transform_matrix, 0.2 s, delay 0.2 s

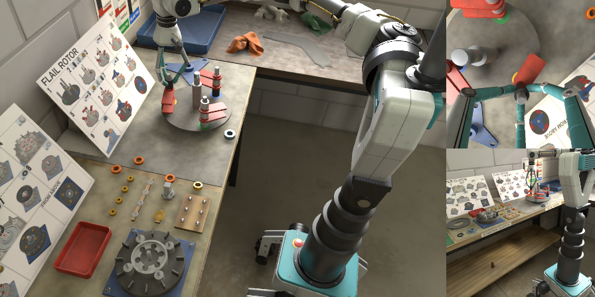R 673 -187 934, 2 2 -100, 94 34 3, 21, tips 0 -15 199, 15 9 200, -15 9 199. Base. Camera 234 673 1624, 18 -66 -73, -95 -31 5
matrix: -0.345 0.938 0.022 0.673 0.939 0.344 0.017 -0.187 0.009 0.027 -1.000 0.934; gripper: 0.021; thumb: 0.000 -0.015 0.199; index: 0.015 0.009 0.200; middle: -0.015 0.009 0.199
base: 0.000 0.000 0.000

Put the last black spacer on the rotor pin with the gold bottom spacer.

matrix: -0.345 0.938 0.021 0.673 0.939 0.344 0.018 -0.187 0.009 0.026 -1.000 0.935; gripper: 0.023; thumb: 0.000 -0.017 0.199; middle: -0.016 0.010 0.199
